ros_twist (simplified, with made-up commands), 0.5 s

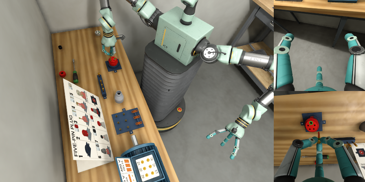R 359 -289 165, 0 0 -100, 86 51 0, 6, tips 0 -13 146, 9 5 147, -9 5 146. L 296 575 69, 76 3 -64, 24 -94 24, 142, tips 0 82 147, 71 -41 147, -71 -41 147. Base. Camera 849 401 992, -42 -36 -84, -72 70 6

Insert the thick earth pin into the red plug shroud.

right_twist: {linear: {x: -0.055, y: -0.020, z: -0.017}, angular: {x: 0.00, y: 0.00, z: -0.04}}
right_gripper: {position: 0.000}
right_thumb: {thumb_x: 0.000, thumb_y: -0.007, thumb_z: 0.004}
right_index: {index_x: 0.010, index_y: 0.004, index_z: 0.006}
right_middle: {middle_x: -0.009, middle_y: 0.004, middle_z: 0.006}
left_twist: {linear: {x: 0.000, y: 0.000, z: 0.000}, angular: {x: 0.00, y: 0.00, z: 0.00}}
left_gripper: {position: 0.142}
left_thumb: {thumb_x: 0.000, thumb_y: 0.000, thumb_z: 0.000}
left_index: {index_x: 0.000, index_y: 0.000, index_z: 0.000}
left_middle: {middle_x: 0.000, middle_y: 0.000, middle_z: 0.000}
cmd_vel: {linear: {x: 0.000, y: 0.000}, angular: {z: 0.000}}
